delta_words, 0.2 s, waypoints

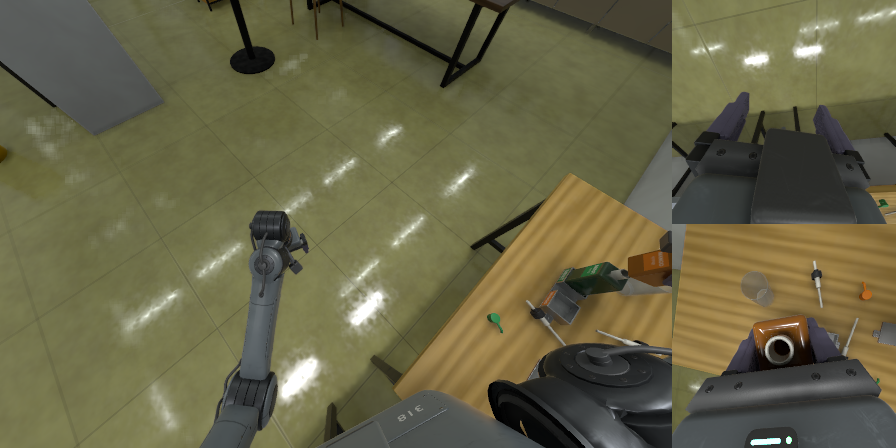R 739 484 119, 45 86 -23, -46 1 -89, 60. L -144 664 206, 0 100 0, 92 0 38, 94. Camera 1431, 0 91 42, 100 0 0

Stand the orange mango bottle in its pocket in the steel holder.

R left 40 down 10 near 30 cw 9 close 5 L right 2 tipaway 0
